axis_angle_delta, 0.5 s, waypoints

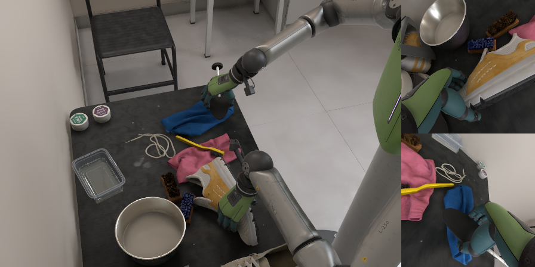R 538 -251 55, 1 -8 -100, 99 14 0, 47, tips 16 13 124, 21 74 125, 4 75 126, -13 79 121, -27 67 109. L 436 159 65, -31 -24 -92, -77 -49 40, 71, tips 15 -3 126, 21 -91 126, 4 -87 127, -13 -85 122, -28 -85 109. Camera 462 805 1101, 9 -66 -75, -99 -13 0

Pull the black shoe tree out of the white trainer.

right position: 0.1 0.0 2.1; rotation: -0.99 -0.14 0.00 3.3; gripper: 3.2; thumb: 0.1 2.6 -0.4; index: 0.0 -2.0 -0.4; middle: 0.0 -1.1 -0.3; ring: 0.0 -0.3 -0.1; little: 0.0 0.0 0.0
left position: 0.0 0.0 0.0; rotation: -0.20 0.75 0.63 0.2; gripper: 5.6; thumb: 0.1 -2.1 0.1; index: 0.0 2.1 -0.1; middle: 0.0 1.3 -0.2; ring: 0.0 0.4 0.0; little: 0.0 0.0 0.0
